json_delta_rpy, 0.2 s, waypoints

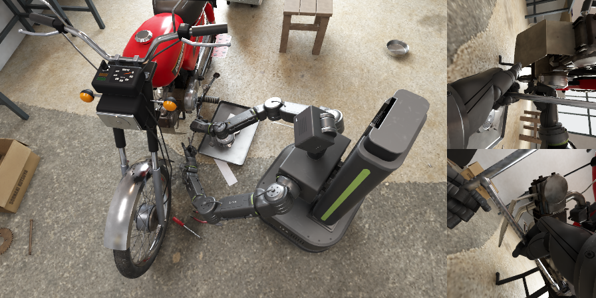R 696 72 242, 64 1 -77, 70 39 60, 0, tips 12 43 97, 20 17 89, 5 38 49, -9 36 47, -18 35 43. L 631 128 244, 11 -89 44, -86 13 49, 0, tips 46 -84 66, 10 -23 55, 1 -35 44, -11 -36 41, -24 -36 38. Base. Camera -34 563 1551, 34 -33 -88, -79 -61 -7

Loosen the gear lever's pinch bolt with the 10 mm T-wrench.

{"right": {"position": {"x": 4.6, "y": 0.1, "z": 3.2}, "rotation": {"roll": -0.3, "pitch": 1.0, "yaw": 0.0}, "thumb": {"thumb_x": 7.0, "thumb_y": 25.8, "thumb_z": -18.0}, "index": {"index_x": 2.3, "index_y": -8.8, "index_z": -9.3}, "middle": {"middle_x": 0.0, "middle_y": -0.3, "middle_z": 3.1}, "ring": {"ring_x": -0.3, "ring_y": -0.6, "ring_z": -0.2}, "little": {"little_x": 0.6, "little_y": -0.8, "little_z": 0.7}}, "left": {"position": {"x": 1.0, "y": -0.7, "z": -0.1}, "rotation": {"roll": -9.3, "pitch": 12.4, "yaw": 0.4}, "index": {"index_x": 9.1, "index_y": -19.2, "index_z": -9.6}, "middle": {"middle_x": 2.8, "middle_y": -5.2, "middle_z": 0.1}, "ring": {"ring_x": -0.6, "ring_y": -2.1, "ring_z": -1.8}, "little": {"little_x": -0.3, "little_y": -1.1, "little_z": -0.4}}, "base": {"forward": 0.1, "left": 0.1, "turn_left": 0.1}}
